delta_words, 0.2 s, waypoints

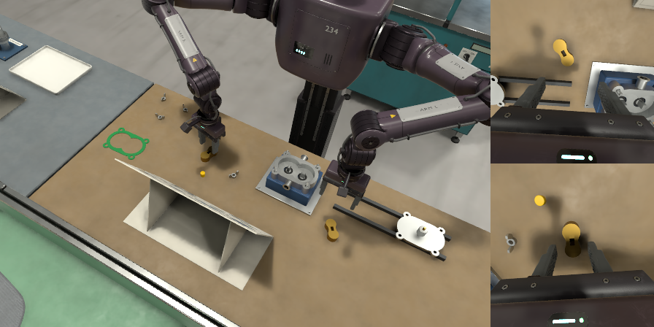R -67 1030 887, 0 100 0, -74 0 68, 50. L 320 950 635, -1 100 1, -87 -1 49, 86. Base. Camera 1088, 4 78 62, 100 -5 0

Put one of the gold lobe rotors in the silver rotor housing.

R right 0 tipaway 0 L right 30 down 22 near 41 tipright 1 B500500500
